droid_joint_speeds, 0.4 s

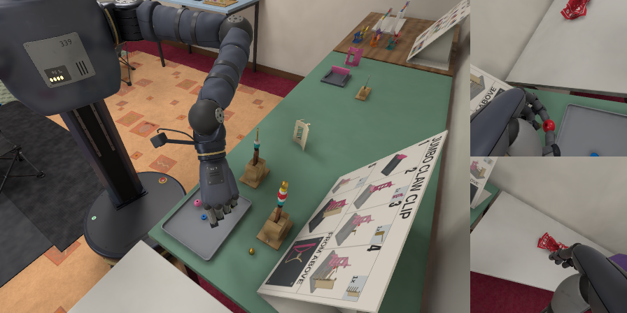R joints 115 67 -76 114 -93 94 -133, 477 -295 384, 0 0 -100, 100 0 0, 96, tips 15 -12 123, 21 106 124, 4 106 125, -13 107 122, -28 104 102. L joints 88 36 -100 90 66 -47 39, 627 101 92, 0 -1 -100, -89 45 0, 6, tips 18 -31 107, 18 -61 107, 7 -44 67, -10 -40 60, -21 -39 54. Torso joints 634. Base. Camera 903 -51 584, -56 44 -70, 63 77 -1

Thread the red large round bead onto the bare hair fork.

[0.00, 0.01, 0.00, 0.00, 0.00, 0.00, 0.00, 0.00, 0.000, 0.000, 0.000, 0.000, 0.000, 0.000, 0.000, 0.000, 0.000, 0.000, 0.000, 0.000, 0.000, 0.000, 0.000, 0.26, 0.45, 0.13, 0.48, -0.07, -0.50, 0.55, 1.00, 0.000, 0.000, 0.000, 0.000, 0.000, 0.000, 0.000, 0.000, -0.009, 0.000, -0.001, -0.004, -0.001, -0.003, -0.005, 0.001, 0.000, 0.000, 0.000]
